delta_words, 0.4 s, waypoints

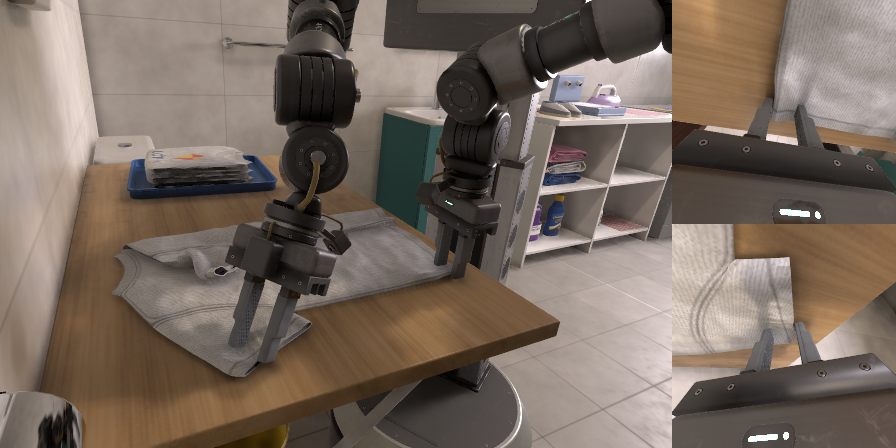R -75 302 390, -26 89 -38, 85 2 -53, 32. L 196 305 611, -2 100 3, -43 -4 90, 32. Base. Camera 318, 2 37 93, 100 -5 0

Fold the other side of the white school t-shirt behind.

R left 4 down 3 away 2 tipaway 0 close 8 L left 3 down 2 away 4 tipaway 0 close 9 B500500500
